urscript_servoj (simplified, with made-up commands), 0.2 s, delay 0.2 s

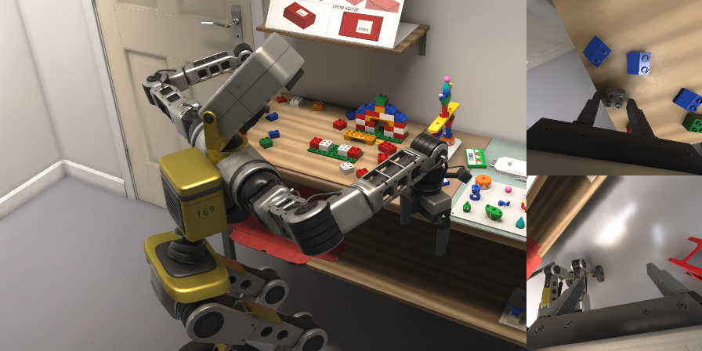R joints 25 118 -10 108 120 -97 12, 292 -447 159, 0 0 -100, 0 -100 0, 110. L joints 96 98 -85 111 -87 101 10, 310 472 37, 0 0 -100, -7 -100 0, 46. Torso joints 215. Base. Camera -455 -1324 1074, 34 76 -55, 89 -45 -8
right: servoj([0.4430, 2.0571, -0.1817, 1.8912, 2.0857, -1.7015, 0.2010])
right: rq_move(0)
left: servoj([1.6827, 1.7039, -1.4798, 1.9388, -1.5108, 1.7628, 0.1717])
left: rq_move(149)
set_torso([0.215])
set_base([0.000, 0.000, 0.0000])

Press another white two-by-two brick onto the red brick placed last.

left: servoj([1.6592, 1.7100, -1.5003, 1.9431, -1.5230, 1.7202, 0.1679])
left: rq_move(242)
set_base([0.000, 0.000, -0.0004])
